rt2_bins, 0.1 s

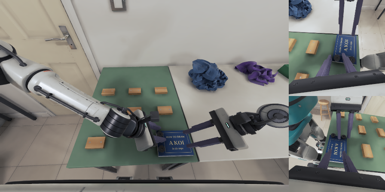R 285 -183 68, -1 67 -74, 100 2 0, 44. L 312 -70 49, 17 -56 -81, -96 -29 0, 44. Base. Head 0 50. Camera 147 0 510, 64 0 -77, 0 -100 0

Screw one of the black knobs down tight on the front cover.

0 128 128 123 128 128 128 168 128 128 128 140 132 131 168 128 128 128 128 128
